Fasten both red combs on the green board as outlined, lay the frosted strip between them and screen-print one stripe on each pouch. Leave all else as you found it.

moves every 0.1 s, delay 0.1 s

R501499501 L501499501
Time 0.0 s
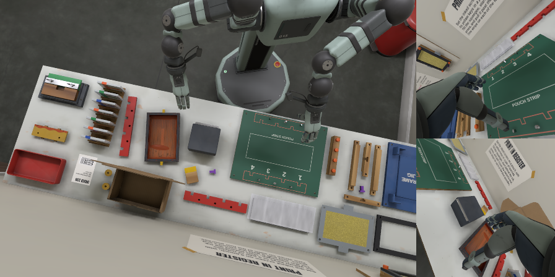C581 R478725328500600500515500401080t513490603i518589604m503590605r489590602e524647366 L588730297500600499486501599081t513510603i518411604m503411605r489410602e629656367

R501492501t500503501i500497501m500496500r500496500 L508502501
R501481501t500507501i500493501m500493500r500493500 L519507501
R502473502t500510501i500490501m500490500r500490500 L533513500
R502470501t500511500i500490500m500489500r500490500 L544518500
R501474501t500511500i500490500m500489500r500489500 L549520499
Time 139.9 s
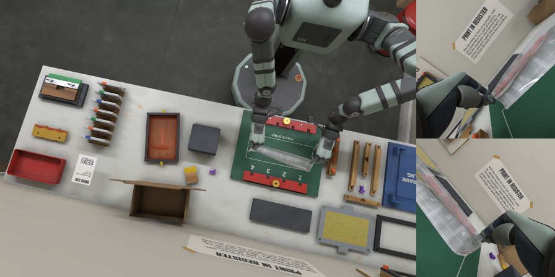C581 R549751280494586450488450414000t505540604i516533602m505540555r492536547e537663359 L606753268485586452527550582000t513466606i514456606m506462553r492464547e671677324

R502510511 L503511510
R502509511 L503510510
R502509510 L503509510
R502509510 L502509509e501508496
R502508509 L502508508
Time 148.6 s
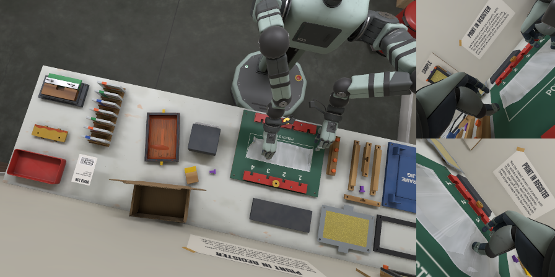C581 R563764276496593463489463408017t513519604i512560605m505537562r492534555e549672350 L612753284489586451520550584017t513481605i513440605m506464562r492466556e665677323

R499500502
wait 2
Rt499499501
R500500500499498500500
R501500499499497500500t499500501
R500500499500497500500
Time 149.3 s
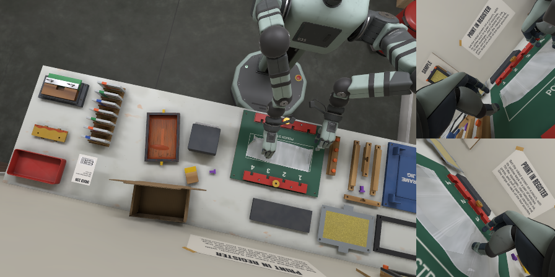C581 R563764276496593463489463408018t512518605i512560605m505537562r492534555e549671351 L612753284489586451520550584017t513481605i513440605m506464562r492466556e665677323

R500500498500497500500
R501500498500497500500
R501499500500497500500t500500499
Rt501500499
hold
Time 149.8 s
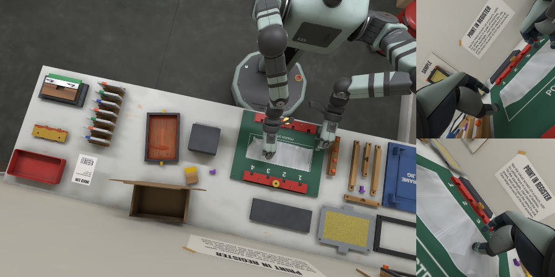C581 R564764275498593463494463407017t512518605i512560605m505537562r492534555e547671351 L611753284489586451520550584017t513481605i513440605m506464562r492466556e665677323

Rt501500500
hold
hold
R500493501
R500486501
R500483502
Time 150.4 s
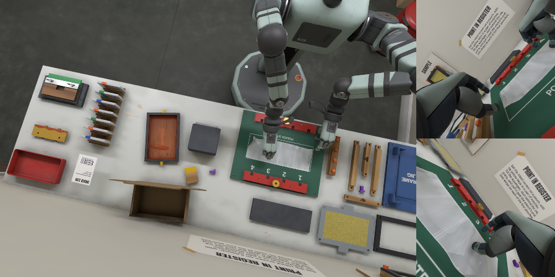C581 R564762275498593463494463407017t513519605i512560605m505537562r492534555e547670351 L611753284489586451520550584017t513481605i513440605m506464562r492466556e665677324

R501483505
R503483512
R504483517
R503486516
R502490512
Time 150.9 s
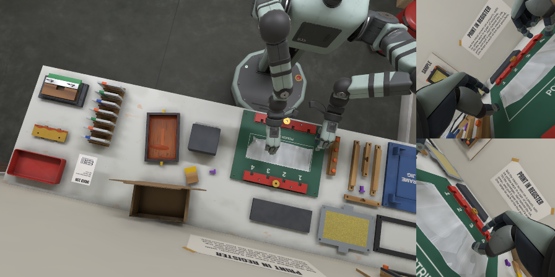C581 R565753280498593463494463407017t513519605i512560605m505537562r492534555e547663357 L611753284489586451520550584017t513481605i513440605m506464562r492466556e665677323

R501495506
hold
R500499501
hold
hold
hold
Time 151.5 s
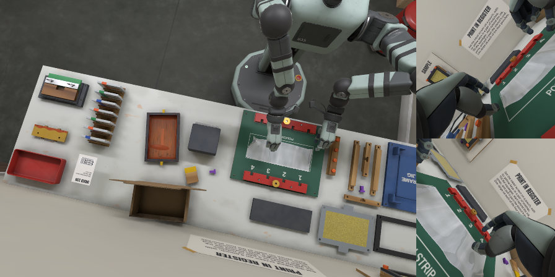C581 R565751282498593463494463407017t513519605i512560605m505537562r492534555e547660360 L611753284489586451520550584017t513481605i513440605m506464562r492466556e665677323

hold
hold
hold
R500500500
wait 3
R508503496500501500500
R517506489499503500500
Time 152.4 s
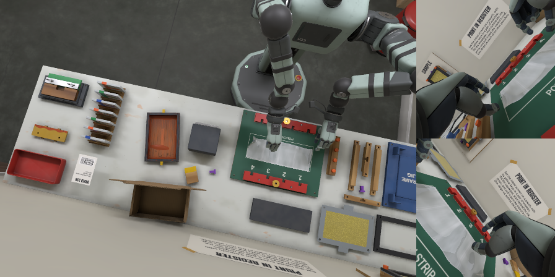C581 R565752282498593463494463407017t513519605i512560605m505537562r492534555e547661360 L611753284489586451520550584017t513481605i513440605m506464562r492466556e665677323

R525510483499503500500
R529512480500503500500
R527511482500504501500e519523483
R522509486e509523484
R515508492499502500500e503519488
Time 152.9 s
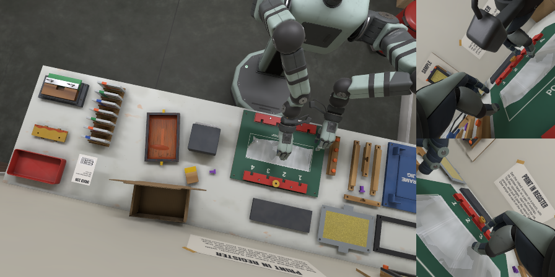C581 R578757273495593463489463408017t513519605i512560605m505537562r492534555e559670352 L612753284489586451520550584017t513481605i513440605m506464562r492466556e665677323

R508508496e500515491
R503508499e497513492
R501508500e495511493
R500508501
R499507501
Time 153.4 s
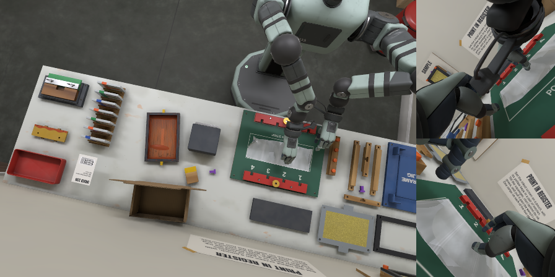C581 R582762270495593463487462408017t513519605i512560605m505537562r492534555e559677347 L612753284489586451520550584017t513481605i513440605m506464562r492466556e665677323

R499504501
hold
hold
hold
R500501502
R500502502
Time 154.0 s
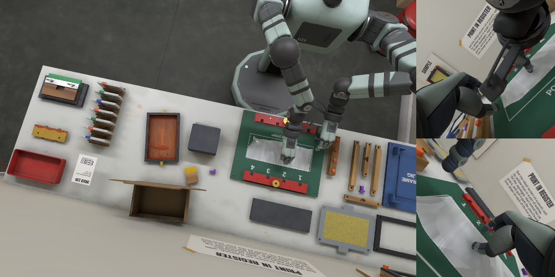C581 R582764270495593463487462408017t513519605i512560605m505537562r492534555e559679346 L612753284489586451520550584017t513481605i513440605m506464562r492466556e664677323

hold
R500501501
hold
R500500501
hold
R501500502
R502500503t500498500
R502499503
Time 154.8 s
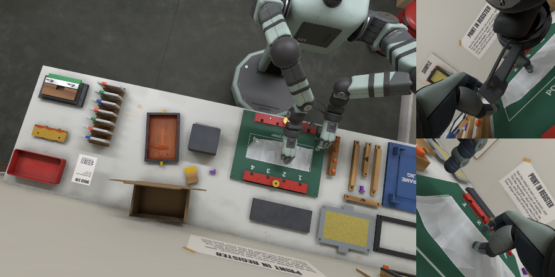C581 R583764271495593463487462408015t512520604i512560605m505537562r492534555e559679346 L612753284489586451520550584017t513481605i513440605m506464562r492466556e664677323

hold
hold
R499500502
hold
hold
hold
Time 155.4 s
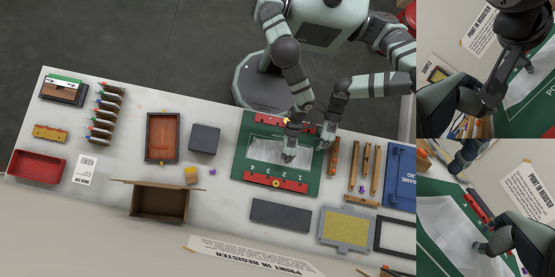C581 R583764271495593463487462408016t513520604i512560605m505537562r492534555e559679346 L612753284489586451520550584017t513481605i513440605m506464562r492466556e665677323

R499493501t500498501
R500487501
R500484503
R501484508t500501500
R503484513
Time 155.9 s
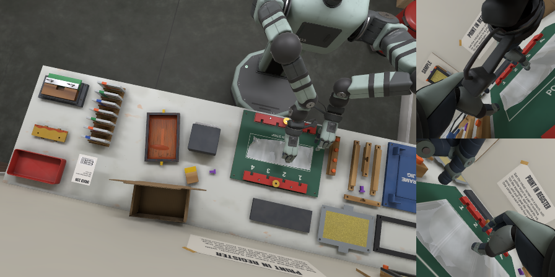C581 R583759272495593463487462408018t512518605i512560605m505537562r492534555e559676348 L612753284489586451520550584017t513481605i513440605m506464562r492466556e664677323

R503485516
R503487514
R501491510
R500496506
hold
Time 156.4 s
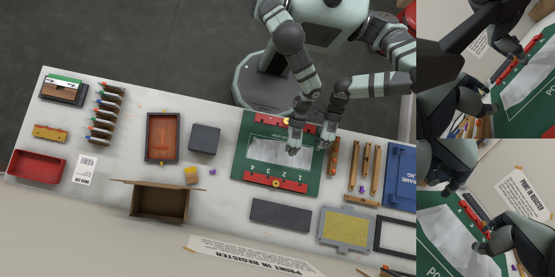C581 R585753278495593462487462408017t513518605i512560605m505537562r492534555e559669352 L612753284489586451520550584017t513481605i513440605m506464562r492466556e664677323

hold
hold
hold
R487494502
R474488503
R467485504
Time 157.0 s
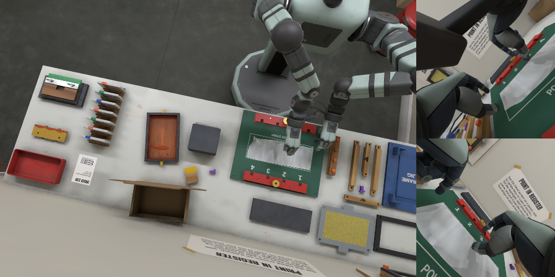C581 R581752279494593463487462408017t513518605i512560605m505537562r492534555e557668353 L612753284488586451520550584017t513481605i513440605m506464562r492466556e665677323

R466485504
R473488503
R482492502
R492495501
R498498501
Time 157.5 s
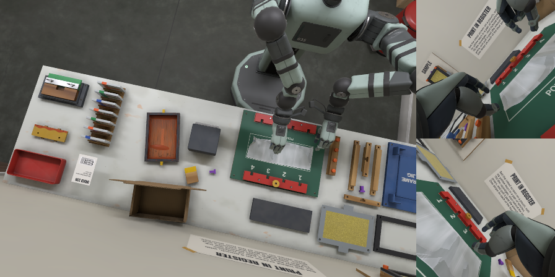C581 R567746280495593462487462408017t512518605i512560605m505537562r492534555e544662359 L611753284489586451520550584017t513481605i513440605m506464562r492466556e665677323

hold
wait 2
Rt500497500i500504501m500500503r500499501
Rt500489501i500513502m499503518r500498511
Rt500479500i502520501m498521536r499507532
Rt500475498i502523498m497541537r497538545
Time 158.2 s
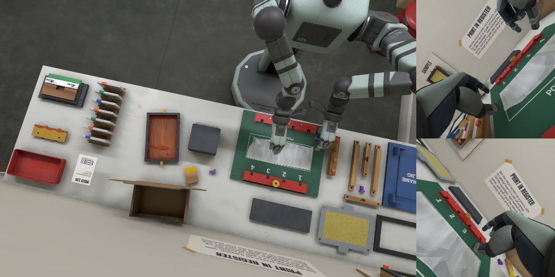C581 R567745280495593463487462408023t512515605i512565607m505536568r492533558e544662359 L611753284489586451520550584017t513481605i513440605m506464562r492466556e665677323

Ri502516497m499548524r498553534
Rt500490498i504509498m500530508
Rm501517500r500525500
Rr500511498
hold
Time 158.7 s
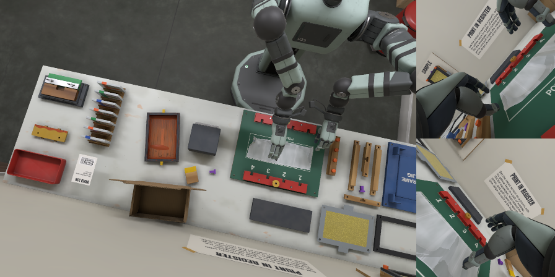C581 R567745280495593463487462408080t512490603i517589604m503585606r489584603e544662359 L611753284489586451520550584017t513481605i513440605m506464562r492466556e664677323

Rm500502500
R500495501e497497499 L500494502e500496500
R500487501e497489499 L500486502e500488500
R500479502e498482500 L499479502e501481500
R500474502e499478501 L499475502e503478501
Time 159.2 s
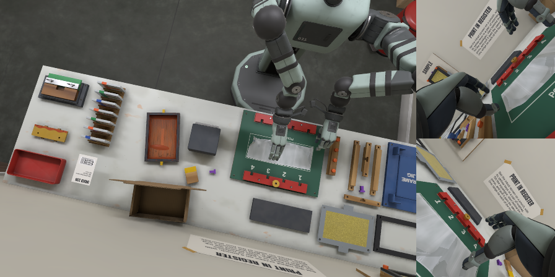C581 R567743279495593463487462408080t512490603i518589604m503590605r489590602e543660359 L612750284489586451520550584017t513481605i513440605m506464562r492466556e665675324

R500475501e499478501 L500475502e503478501
R500478501e500480500 L500477501e502479500
R500480501e500481499 L500480501e501481499
R500482501e500482498 L500482501e499483498
R500488501e500487495 L500489502e498488496
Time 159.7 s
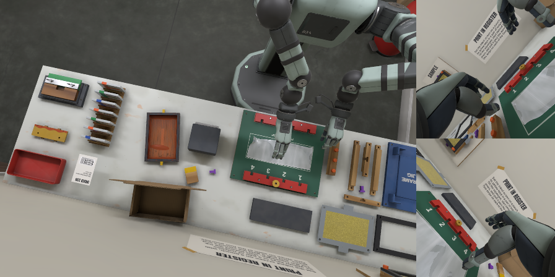C581 R567730280495593463487462408080t512490603i518589604m503590605r489590602e543648360 L611737284489586451520550584017t513481605i513440605m506464562r492466556e665662324

Re500495496
hold
hold
hold
L499498502
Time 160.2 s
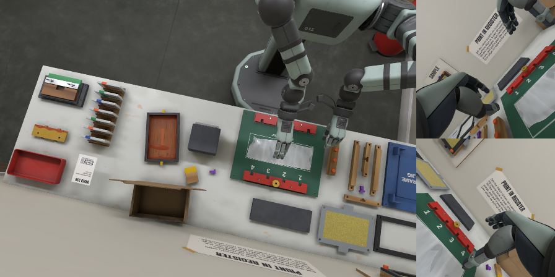C581 R567728279495593463487462408080t512490603i518589604m503590605r489590602e543644359 L611735284489586451520550584017t513481605i513440605m506464562r492466556e664659323

B501498503
B505492512
B511482527
B518473541
R496501500501500499500 B523465553
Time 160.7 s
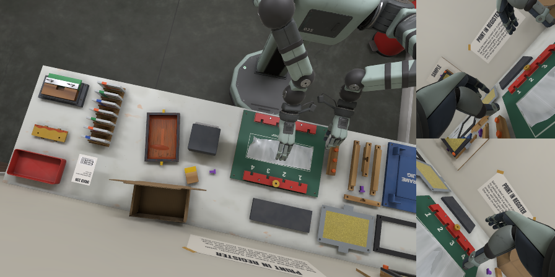C581 R570727277496592462491462408080t512490603i518589604m503590605r489590602e541644355 L613734283490586450517551585017t513481605i513440605m506464562r492466556e664659324

B527459562
B530455568
B532453571
B532454571
B530457568
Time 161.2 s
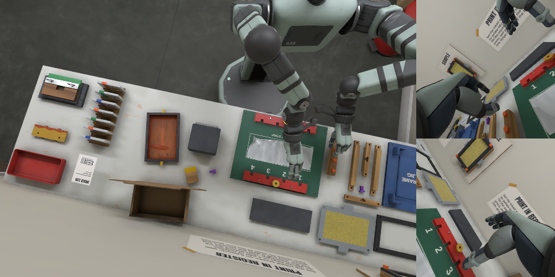C581 R578727260505593463513463408080t512490603i518589604m503590605r489590602e533644329 L619735276502586450496550586017t513481605i513440605m506464562r492466556e660659328

B526462560
R501499502 B521467550
B516475538
B510484525
hold
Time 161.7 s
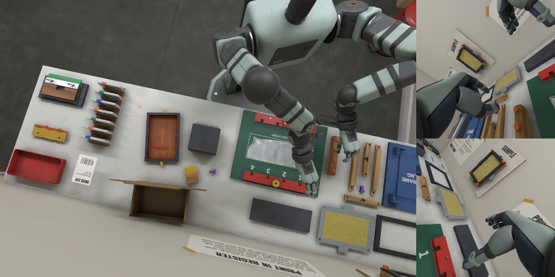C581 R590728246513593465532463413080t512490603i518589604m503590605r489590602e532644305 L627735271513586452478550584017t513481605i513440605m506464562r492466556e655659331

hold
hold
hold
hold
hold
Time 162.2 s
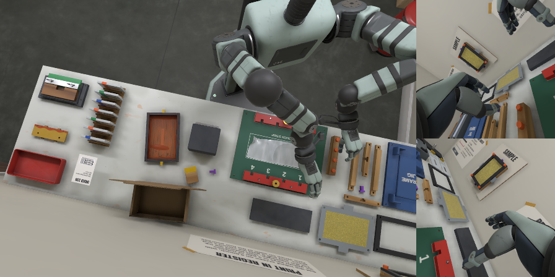C581 R592727247513593465533463413080t512490603i518589604m503590605r489590602e532644304 L629734272514586451477550583017t513481605i513440605m506464562r492466556e655659332

hold
hold
hold
R487499498501505501500t500503501i500497501m500496500r500496500
R472499493502511501500t500506501i500493501m500493500r500493500
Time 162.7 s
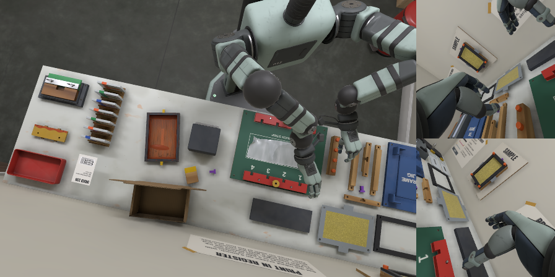C581 R592727246514593465533463413080t512490603i518589604m503590605r489590602e532644303 L628735271514586452477550583017t513481605i513440605m506464562r492466556e655659331

R458499490503517502500t500509501i500490501m500490500r500490500
R450499488504521502500t500511500i500490500m500489500r500490500
R446498486505522502500t500511500i500490500m500489500r500489500
R444498486505523502500t500511500i500490500m500489500r500489500
R443498486505523502500t500504500i500498500m500498500r500495500
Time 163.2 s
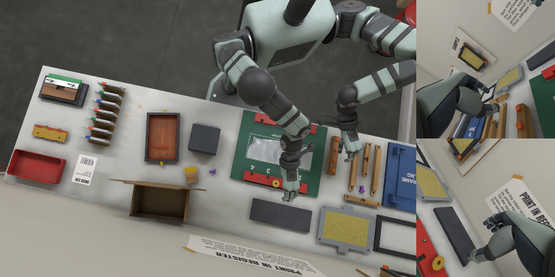C581 R569727240501595470505470405060t512503605i518575606m504576605r489576602e527642304 L628735271514586452477550583017t513481605i513440605m506464562r492466556e655659331

R444499486505523501500t501508500i500496500m500497500r500496500
R445499485505523501500t500502500i500499500m500498500e484506492
R444499486505523500500i500499500m500499500
R444499486505523500500t500505500i500496500m500497500
R444499486505523499500t500500499i500500499m500499500
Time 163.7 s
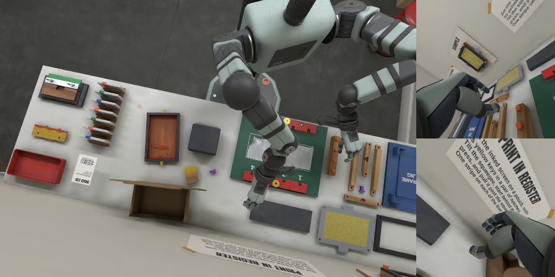C581 R538727232489598483464480409047t513510605i518570606m504570605r489569602e518643302 L628735271514586452477550583017t513481605i513440605m506464562r492466556e655659331

R444500486505523499500t500505500i500498500m500498500
R444502486505523499500t500498500i500501500
R445507486504523498500
R445512486504523497500
R447517487504522497500
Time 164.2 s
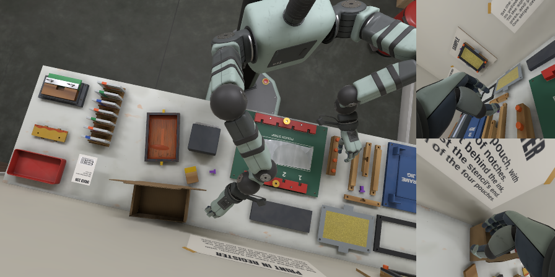C581 R507729224489599498427490432043t513512604i518568605m504568605r489569602e512650296 L628735271514586452477550583017t513481605i513440605m506464562r492466556e655659331

R451521488503521497500
R458520490502519498500
R465516492502516498500
R476510495501511498500
R486506498500507499500
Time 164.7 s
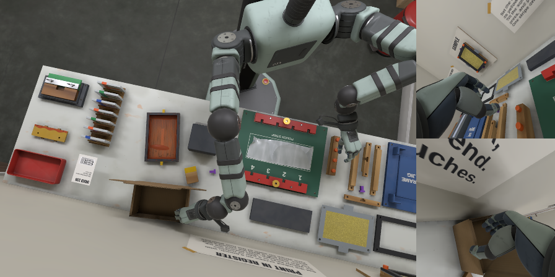C581 R482740217496600508407499463044t513511604i518568605m504568605r489569602e511669286 L628735271514586452477550583017t513481605i513440605m506464562r492466556e655659331

R494502500
hold
hold
hold
hold
R500499502
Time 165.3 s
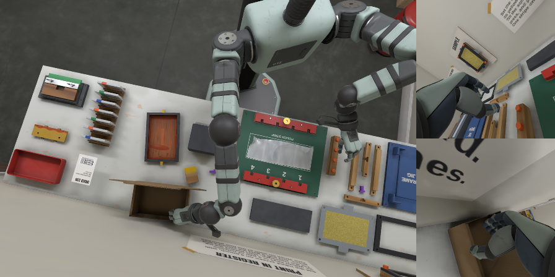C581 R478742216497600508405500469044t513511604i518568605m504568605r489569602e512674284 L628735271514586452477550583017t513481605i513440605m506464562r492466556e655659331

hold
R500498503
R500498504
R500499503
hold
hold
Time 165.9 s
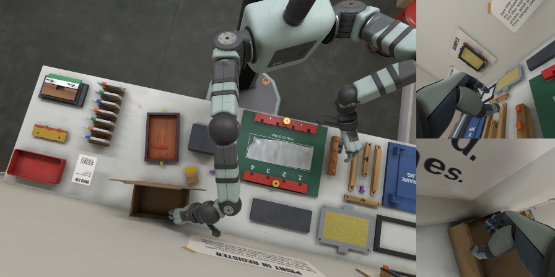C581 R478742217497600508405500469044t513511604i518568605m504568605r489569602e511674285 L628735271514586452477550583017t513481605i513440605m506464562r492466556e655659331

R500507503
R501515504
R501518504500501500500
R500518503
R497516503
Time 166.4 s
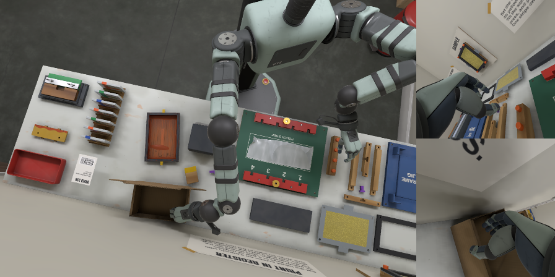C581 R478748217497600508405500470044t513511604i518568605m504568605r489569602e511676284 L628735271514586452477550583017t513481605i513440605m506464562r492466556e655659331

R493512505
R488506506
R483501506
R481499506
R481499506
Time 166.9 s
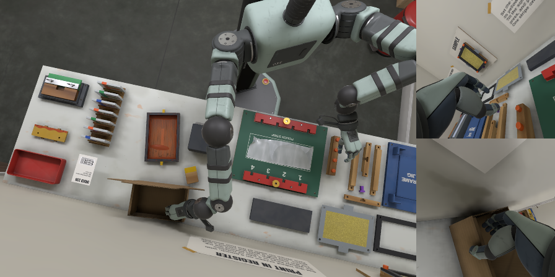C581 R472753219497600508405500470045t513510604i518568605m504568605r489569602e507678284 L628735271514586452477550583017t513481605i513440605m506464562r492466556e655659331

R482499506
R482499506
R482498506
R481498506t499501500
R481499506
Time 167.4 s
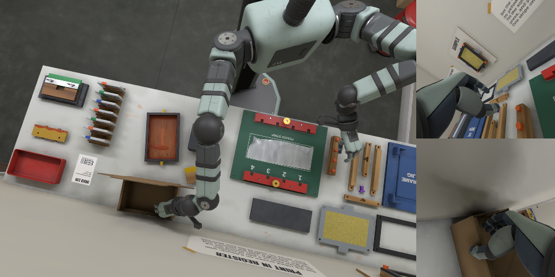C581 R461753221497600508405500470045t513510604i518568605m504568605r489569602e500677285 L628735271514586452477550583017t513481605i513440605m506464562r492466556e655659331

R482499506
R482498506
R482498506
R482498506
R482499506
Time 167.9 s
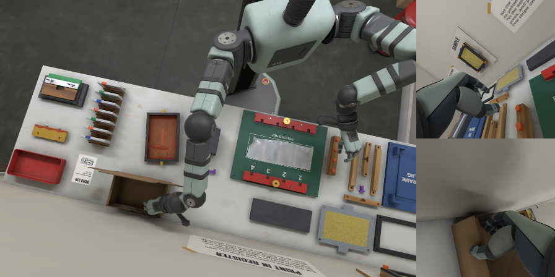C581 R451753223497600508405500470045t513510605i518568605m504568605r489569602e494677287 L628735271514586452477550583017t513481605i513440605m506464562r492466556e655659331

R486499505
R491498504
R499492502
R505486501
R506480500
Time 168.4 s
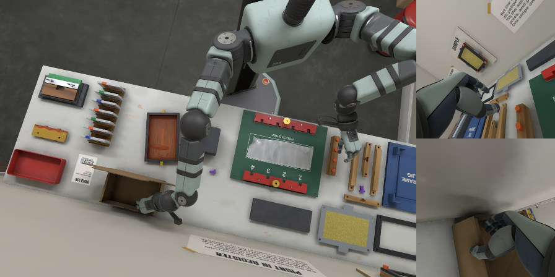C581 R446751224497600508405500470045t512511605i518568605m504568605r489569602e491676288 L628735271514586452477550583017t513481605i513440605m506464562r492466556e655659331

R504476501
R502479502
R501485502
R501492501
hold
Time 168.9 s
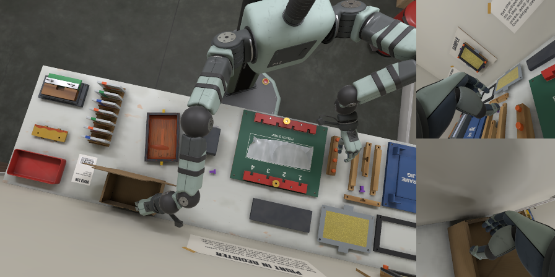C581 R447742224497600508405500470045t512511605i518568605m504568605r489569602e492671289 L628735271514586452477550583017t513481605i513440605m506464562r492466556e655659331

hold
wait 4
R502498502
hold
hold
hold
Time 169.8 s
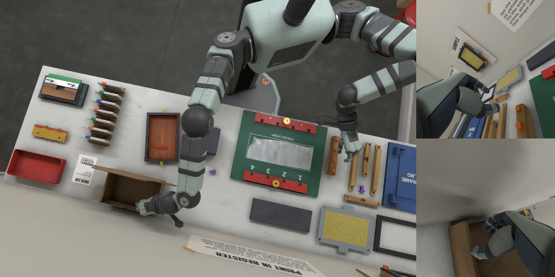C581 R448742224497600508405500470045t512511605i518568605m504568605r489569602e492671289 L628735271514586452477550583017t513481605i513440605m506464562r492466556e655659331

R501483501t500496500i500503500m500504500r500503500
R501466501t500493500i500507500m500507500r500507500
R501450501t500490500i500510500m500510500r500510500
R500441502t500491500i500508500m500508500r500509500
R500436502r500505500
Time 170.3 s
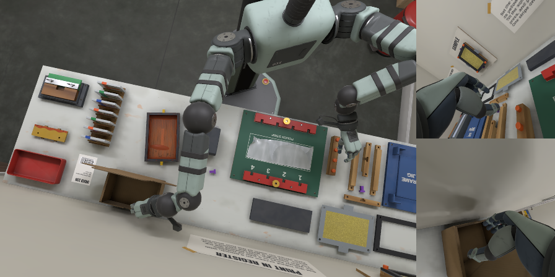C581 R447726224497600508405500470061t512503605i518577606m504576605r489577602e494665291 L628735271514586452477550583017t513481605i513440605m506464562r492466556e655659331

R501436502501501500500
R505437504502501501500
R513442508503500501500
R529457520507502502500
R544475531512503503500
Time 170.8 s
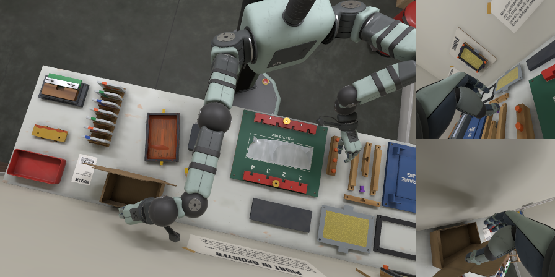C581 R451693226496599512405500470068t512499605i518579606m504579605r489580602e504662290 L628735271514586452477550583017t513481605i513440605m506464562r492466556e655659331

R552489536514504504500
R553498537515504504500e549480514
R553502538515504504500e552486516
R551505538515504503500e551495514
R544519533513503503500e541501511
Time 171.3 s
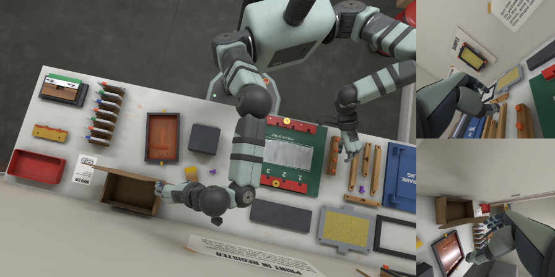C581 R479689245491592537403500476068t512499605i518579606m504579605r489580602e528651297 L628735271514586452477550583017t513481605i513440605m506464562r492466556e655659331

R534537526511503502500e526503508
R519552516
R506560507502500500500
R499563503
R499564501
